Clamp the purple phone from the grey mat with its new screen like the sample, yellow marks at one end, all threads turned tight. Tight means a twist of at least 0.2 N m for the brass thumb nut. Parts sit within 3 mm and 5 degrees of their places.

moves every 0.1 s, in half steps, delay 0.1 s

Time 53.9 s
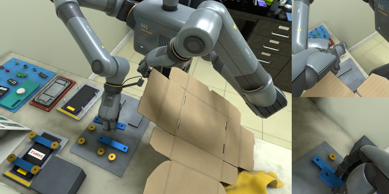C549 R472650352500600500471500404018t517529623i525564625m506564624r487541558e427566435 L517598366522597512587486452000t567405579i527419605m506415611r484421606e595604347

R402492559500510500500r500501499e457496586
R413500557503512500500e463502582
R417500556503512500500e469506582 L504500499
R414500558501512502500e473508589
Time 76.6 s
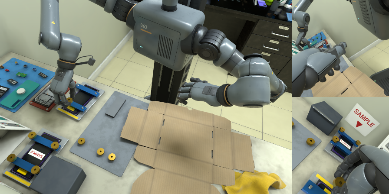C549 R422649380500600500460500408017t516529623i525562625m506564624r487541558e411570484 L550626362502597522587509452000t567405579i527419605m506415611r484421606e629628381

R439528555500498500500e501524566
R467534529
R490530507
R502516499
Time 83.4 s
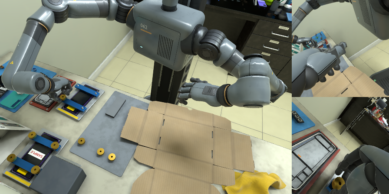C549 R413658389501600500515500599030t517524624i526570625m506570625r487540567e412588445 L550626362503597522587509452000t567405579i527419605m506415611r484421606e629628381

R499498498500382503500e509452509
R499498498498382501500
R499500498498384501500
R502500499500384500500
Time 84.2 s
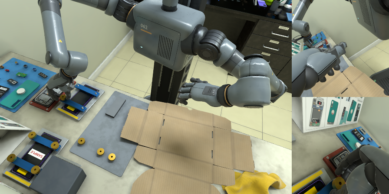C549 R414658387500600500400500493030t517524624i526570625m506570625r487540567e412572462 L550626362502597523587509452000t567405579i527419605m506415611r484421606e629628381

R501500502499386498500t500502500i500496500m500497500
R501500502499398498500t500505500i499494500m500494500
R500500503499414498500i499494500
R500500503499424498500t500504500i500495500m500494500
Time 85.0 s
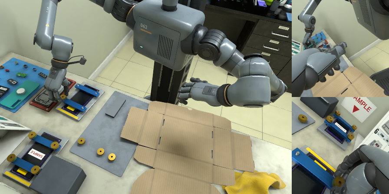C549 R414658388500600500453500412018t517529624i525563625m506565625r487540565e410575490 L550626362502597522587509452000t567405579i527419605m506415611r484421606e629628381

R497502500500578500500t501513496i499493497m500493497r500500497
R496502498501594502500t502513496i499493498m500492497r500500497
R496502498501610502500t502516495i499492498m500491497r500500497e502486394
R497502500501616502500t502519494i499491497m500491496r500500497
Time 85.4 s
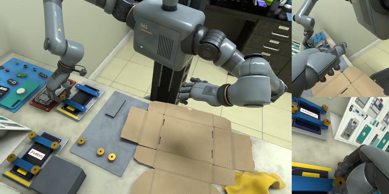C549 R414658387501600500407501463017t517529623i525562625m506564624r487540562e410572473 L550626362502597522587509452000t567405579i527419605m506415611r484421606e629628381

R496500501501618502500t502520493i499491497m500491496r500500497
R496500501501618502500
R497500502501618502500r500501498e517522415
R498500504503618500500r500501498
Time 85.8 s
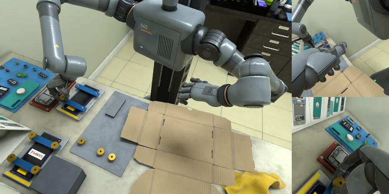C549 R413659387500600499408500539017t517529623i525562624m506564624r487540559e412574457 L550626362502597522587509452000t567405579i527419605m506415611r484421606e629628381

R498500504503616500500
R498500504500616500500e506534464
R499500506500616500500r500501499
R499500506501616502500e496532491
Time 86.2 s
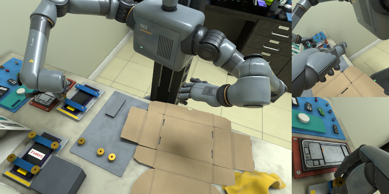C549 R413659388500600500473500596017t517530623i525562624m506564624r487541557e414581445 L550626361503597522587509452000t567405579i527419605m506415611r484421606e629628381

R499500506501616502500
R499498506500616500500
R501498504498616501500
R501500504498616501500
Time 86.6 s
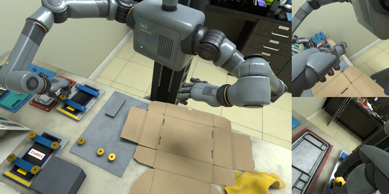C549 R413659389500600500557500582017t516530623i525562624m506564624r486542556e412588446 L550626362502597522587509452000t567405579i527419605m506415611r484421606e629628381

R501498504500616500500e475500578
R501498502500618500500
R501500502498618501500
R501498502498618501500
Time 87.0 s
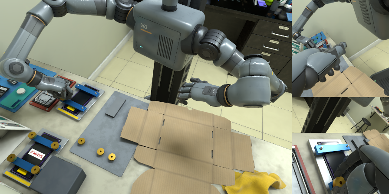C549 R413659389500600501600500508017t516530623i525562624m506564624r486542556e407590461 L550626362502597523587509452000t567405579i527419605m506415611r484421606e629628381

R500498500498618501500
R502500499500618503500
R502500499500616503500t503515496i499492498m500491497
R499500498497600502500t501506499i500497499m500497499
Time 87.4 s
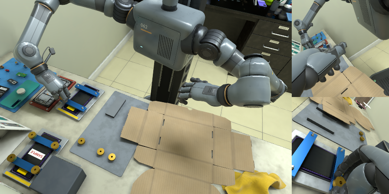C549 R414659389500600502569501427017t516530623i525562625m506565624r486542556e406586483 L550626362502597522587509452000t567405579i527419605m506415611r484421606e629628381

R499500498497582502500t499500500i500501500m500501500e518466541
R499500498498572501500t499499500i500501500
R499498498498550501500t499499500i500502500m500502500
R499498498498522501500t500498500i500502500m500502500
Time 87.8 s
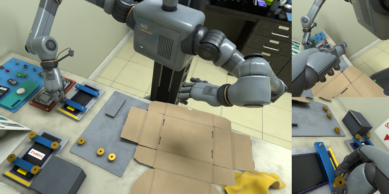C549 R414659389501600500515500401021t516528623i525564625m506566625r486542556e409580493 L550626362502597522587509452000t567405579i527419605m506415611r484421606e629628381

R500500500t500497500i500503500m500503500
hold
hold
Rt501500500i500502500r500499504
R500500500500492500500t501499500r500498506
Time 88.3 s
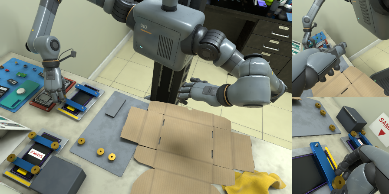C549 R414659388500600500510500401027t516525623i525567625m506569625r486542556e410579493 L550626362502597522587509452000t567405579i527419605m506415611r484421606e629628381

R501498502500464500500r500498507
R501498502500436500500i500501500r500499506
R498500501500420500500r500500504
R498500501499404498500
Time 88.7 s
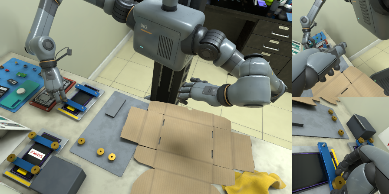C549 R414658389500600501535501406028t516524623i526569625m506569625r487540564e409581492 L550626362502597522587509452000t567405579i527419605m506415611r484421606e629628381

R498500501499390498500r500500501
R497500500497384500500r500500501
R497500500497382500500
R497500500500382500500e506512394
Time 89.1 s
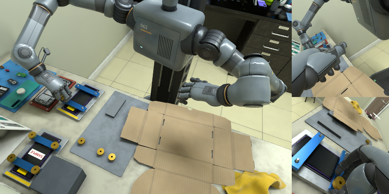C549 R413658389500600500591500459029t516524623i526570625m506569625r487540566e405588477 L550626362502597522587509452000t567405579i527419605m506415611r484421606e629628381

R497500500501382502500
R499500498500382503500
R499500498500382503500
R498500497500382503500
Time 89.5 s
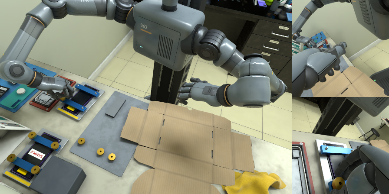C549 R413659389501600499589500545029t516524623i526570625m506569625r487540567e408590456 L550626362502597522587509452000t567405579i527419605m506415611r484421606e629628381

R497500500500384503500e525476447
R499500498501382504500
R498498497500382503500
R499500498500382503500
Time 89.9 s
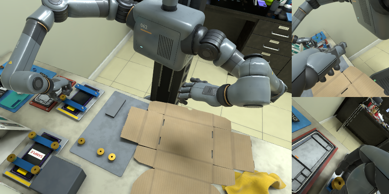C549 R413659388501600499521500598029t516524623i526570625m506569625r487540567e413586445 L550626362503597522587509452000t567405579i527419605m506415611r484421606e629628381

R499500498500382503500e507454512
R499500498498384501500
R500498497498384501500
R502498499497382500500
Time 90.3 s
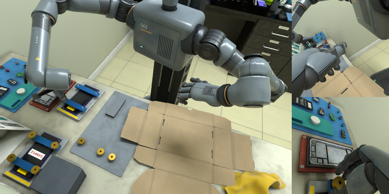C549 R413659388501600500429500570029t516524623i526570625m506569625r487540567e414576450 L550626362502597523587509452000t567405579i527419605m506415611r484421606e629628381

R503500500499384498500
R503500500500384500500
R503500500500384500500
R501498502499384498500
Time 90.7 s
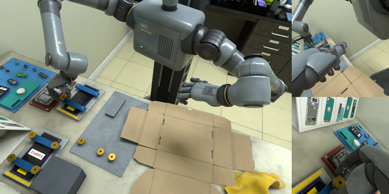C549 R414659388500600500400500500029t516524623i526570625m506569625r487540567e411572463 L550626362502597523587509452000t567405579i527419605m506415611r484421606e629628381

R500500503499388498500t500502501i500496500m500496500
R500500503499400498500t500504501i499494500m500495500
R500500503499414498500t500505500i499494500m500495500
R498500501498430497500t500506500i500495500m500498500
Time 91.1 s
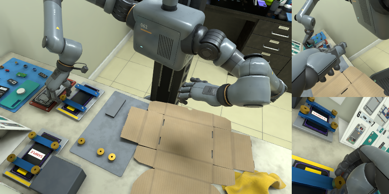C549 R414658388499600501433500425024t516526624i525566625m506567625r487540567e410574485 L550626362502597522587509452000t567405579i527419605m506415611r484421606e629628381

R499500498498462497500t501504499i500498499m500498499
R497500500499500498500t501511497i500495498m500494498r500500498
R498502501502542499500t501517494i499492497m500492496r500500497
R499502498502570499500t501514496i499493498m500493497
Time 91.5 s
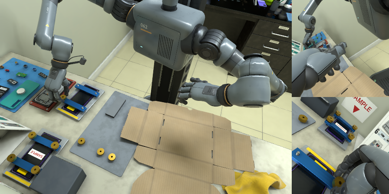C549 R414658388500600500459500409019t517529624i525564625m506565625r487540566e410576491 L550626362502597522587509452000t567405579i527419605m506415611r484421606e629628381

R498502497500586500500t501514496i499492498m500491497r500500497
R496502498501602502500t502517495i499491498m500491497r500500497e499484407
R496502498501614502500t502519494i499491497m500490497
R497500500501618502500t502520493i499490497m500490496r500500497
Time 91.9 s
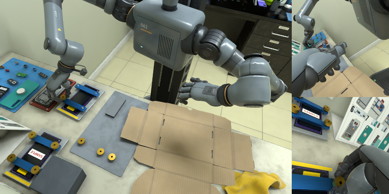C549 R414659388501600500413501451017t517530623i525562624m506564624r487540562e409574477 L550626362502597522587509452000t567405579i527419605m506415611r484421606e629628381

R496500501501618502500i499491497
R497502502503618500500r500501497e518518405
R497500502503618500500
R498500504501616502500
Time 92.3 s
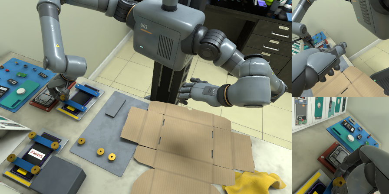C549 R413659387500600500407501537017t516530623i525562624m506564624r487541559e412576455 L550626362502597522587509452000t567405579i527419605m506415611r484421606e629628381

R498500504501616502500r500501498e510532453
R499500506500616500500e513514463
R501500504500616500500
R501500504500616500500
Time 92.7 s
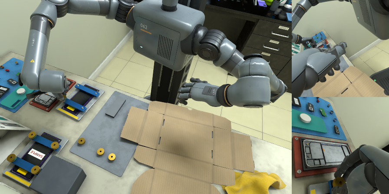C549 R413659388500600500471500596017t516530623i525562624m506564624r487542557e414582444 L550626361503597522587509452000t567405579i527419605m506415611r484421606e629628381

R501500504500616500500e486528515
R501498504500616500500
R501498504500616500500
R502500503500616500500
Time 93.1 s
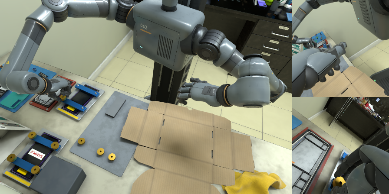C549 R413659389500600500555500583017t516530623i525562624m506564624r487542556e412588447 L550626362502597522587509452000t567405579i527419605m506415611r484421606e629628381

R502500503498616501500
R502498503498618501500
R503498500500618500500
R503498500500618500500
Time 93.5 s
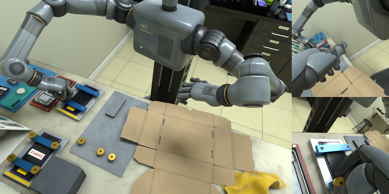C549 R413659389499600500600501510017t516530623i525562624m506564624r487542556e406589464 L550626362502597522587509452000t567405579i527419605m506415611r484421606e629628381

R502500499498616501500
R502500499500616503500
R502500499500610503500t502512497i500495499m500494498
R500500497498592501500t500502500i500499500m500499500e516470553
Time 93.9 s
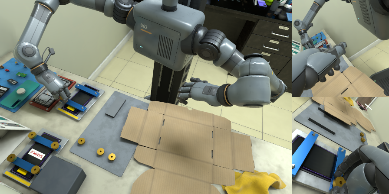C549 R414659389499600501570501429017t516530623i525562624m506565624r487542556e406586485 L550626362502597522587509452000t567405579i527419605m506415611r484421606e629628381

R499500498498578501500t500499500i500501500m500501500
R499500498500566500500t500499500i500501500m500501500
R499500498499540498500t500499500i500502500m500502500
Rt500498500i500502500m500502500e504488499
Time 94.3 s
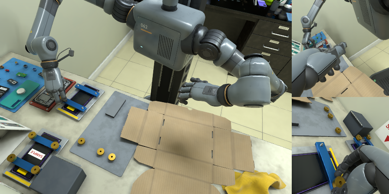C549 R414659388500600500513500401021t516527623i525564625m506566625r487542556e410579493 L550626362502597522587509452000t567405579i527419605m506415611r484421606e629628381

R500500500500502500500t500497500i500504500m500503500
Rt500497499i500503499
Ri500503500r500499502
R500500500500494500500t501499500i500502500r500499505
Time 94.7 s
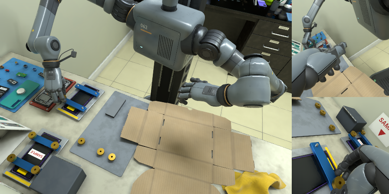C549 R414659388500600500510500400027t516525623i525567625m506569625r487542556e410578493 L550626362502597522587509452000t567405579i527419605m506415611r484421606e629628381

R501500502501468502500r500500506
R500500503500438500500r500499506
R498498501499420498500r500499505
R498498501499406498500r500499504
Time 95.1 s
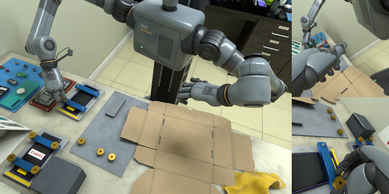C549 R414659389500600501533501406029t517524623i526569625m506569625r487541562e409581492 L550626362502597522587509452000t567405579i527419605m506415611r484421606e629628381

R498500501500396500500
R498500501498392501500
R497500500497390500500
R497502500500390500500
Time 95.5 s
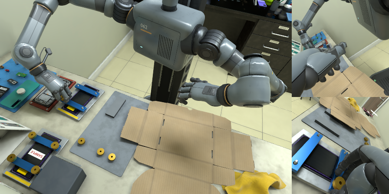C549 R414659389500600500589500454029t517524623i526569625m506569625r487540566e406587479 L550626362502597522587509452000t567405579i527419605m506415611r484421606e629628381

R497502500501390502500
R497500500501392502500e517504405
R497498500500392503500
R497500500500390503500
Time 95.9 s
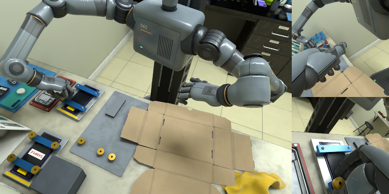C549 R413659389501600499590500544029t517524623i526569625m506569625r487540566e408590454 L550626362503597522587509452000t567405579i527419605m506415611r484421606e629628381

R499500498500390503500
R498500497500392503500
R498500497500392503500e521470467
R498500497500390503500
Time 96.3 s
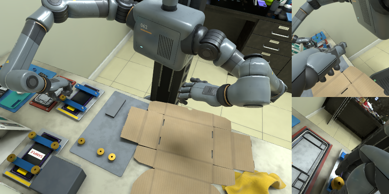C549 R413659389502600499539500592029t517524623i526569625m506570625r487540566e412588446 L550626362503597522587509452000t567405579i527419605m506415611r484421606e629628381

R499500498500390503500
R499500498498392504500
R499498498498390501500e502456523
R500498500498390501500
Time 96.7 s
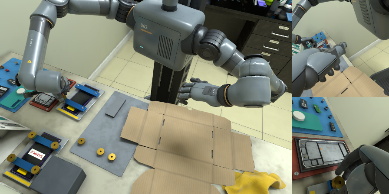C549 R413659388501600499449501586029t517524623i526569625m506569625r487540566e414578447 L550626362502597522587509452000t567405579i527419605m506415611r484421606e629628381

R502500499498392501500
R502500499500392500500
R502498499500392500500
R501500502499392498500
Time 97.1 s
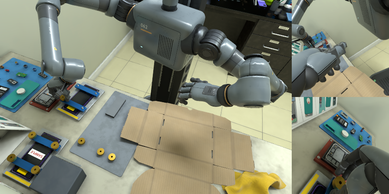C549 R413659387500600500405500530029t517524623i526569625m506570625r487540566e412573456 L550626362502597523587509452000t567405579i527419605m506415611r484421606e629628381

R502500503499394498500
R502500503499394498500
R501500502499396498500t500503500i500496500m500496500
R500500503499406498500t500504500i500495500m500495500
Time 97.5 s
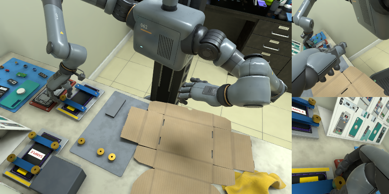C549 R414659388500600500413500450029t517524623i526569625m506570625r487540566e410573477 L550626362502597523587509452000t567405579i527419605m506415611r484421606e629628381

R500500503500416497500t500504500i500495500m500495500
R498500501499438498500t500504500i500495500m500500499
Rt500503500i500499500m500500499
R498502501499514498500i500498499m500497499
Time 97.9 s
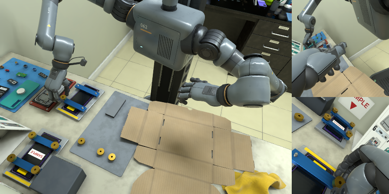C549 R414659388499600501459500409021t517528623i525564625m506566625r487540566e410576491 L550626362502597522587509452000t567405579i527419605m506415611r484421606e629628381

R499504498502550499500t501510497i500494498m500493498r500500498
R498502497502574499500t501517495i499490497m500490497r500500497
R497502500500592500500t502518494i499490497m500489496
R497502500501608502500t502519494r500500497e500486401
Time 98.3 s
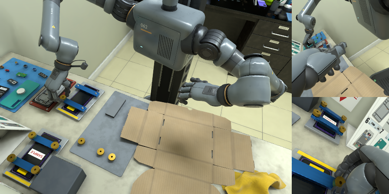C549 R414659388501600501434501425018t517529623i525563624m506565624r487540565e409575486 L550626362502597522587509452000t567405579i527419605m506415611r484421606e629628381

R497502500502616503500i499491497r500500497
R497500500502618503500
R497500500501616502500r500500497
R497500502501616502500e516520414
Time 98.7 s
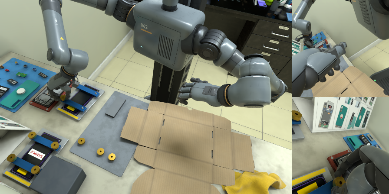C549 R414659387501600500401501511017t517530623i525562624m506564624r487540561e411576458 L550626362502597522587509452000t567405579i527419605m506415611r484421606e629628381

R498500504501618502500
R498500504501616502500r500501498
R498500504500616500500e509530459
R499500506500616500500e510516470
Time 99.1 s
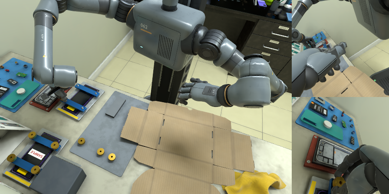C549 R413659388500600500437500578017t517530623i525562624m506564624r487541559e413581448 L550626361502597522587509452000t567405579i527419605m506415611r484421606e629628381

R501500504500616500500r500501499e504516482
R501498504500616500500
R501500504500616500500
R501500504500616500500
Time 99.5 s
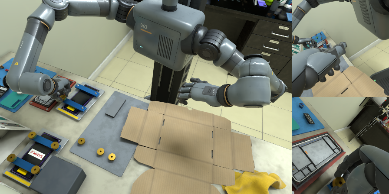C549 R413659388500600500521501598017t517530623i525562624m506564624r487542557e413585444 L550626361502597522587509452000t567405579i527419605m506415611r484421606e629628381

R501498504500616500500
R502498503500616500500
R502500503500618500500
R502498503500618500500
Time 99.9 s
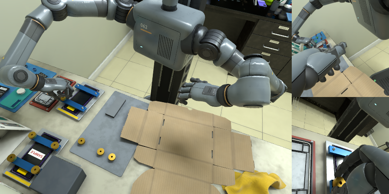C549 R413659389499600500593500536017t516530623i525562624m506564624r487542557e407590460 L550626362502597522587509452000t567405579i527419605m506415611r484421606e629628381

R501498502498616501500
R503500500498616501500
R502500499498618501500e507470601
R502500499500618503500t503518494i499492498r500501499
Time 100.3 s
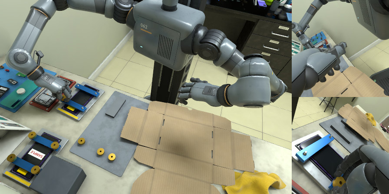C549 R414659389500600501586501450017t516530623i525562624m506564624r487542557e406586481 L550626362502597522587509452000t567405579i527419605m506415611r484421606e629628381

R502500499498606501500t501509498i500496499m500495498
R500500497498586501500t500499500i500500499m500499500r500499500
R499500498498574501500i500501500m500501500r500499501
R499500498498560501500t500499500i500502500m500502500e512470513
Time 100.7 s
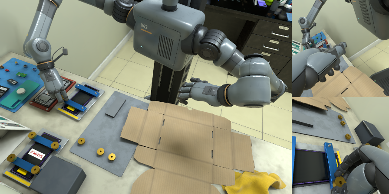C549 R414659389500600501537501407018t516529623i525563624m506565624r486543556e408582491 L550626362502597522587509452000t567405579i527419605m506415611r484421606e629628381

R500498500500532500500t500498500i500502500m500502500
Rt500497500i500503500m500503500
R500500500m500502500
hold
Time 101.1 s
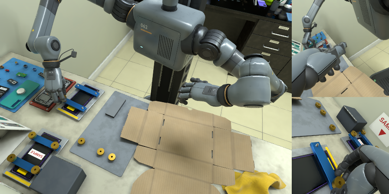C549 R414659388500600500510500400025t516526623i525566624m506568625r487542557e410578493 L550626362502597522587509452000t567405579i527419605m506415611r484421606e629628381

R501500502500488500500i500502500r500499504
R501500502500460500500i500502500m500501500r500498506
R498500501499436498500r500498506
R498500501499418498500r500500505
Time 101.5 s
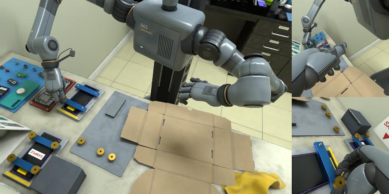C549 R414659389500600501523501403027t516525623i525568624m506569624r487541561e409580493 L550626362502597522587509452000t567405579i527419605m506415611r484421606e629628381

R498500501497404500500t501499500i500501500r500500504
R498498501497396500500
R497498500498394501500
R497500500500396500500
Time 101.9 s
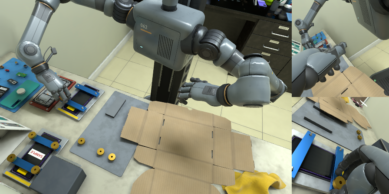C549 R413659389500600500585500448029t517524623i526569624m506570625r487540566e405587478 L550626362502597522587509452000t567405579i527419605m506415611r484421606e629628381

R497502500500396500500
R497502500500394500500
R497500500500394503500e517504408
R499500498500396503500
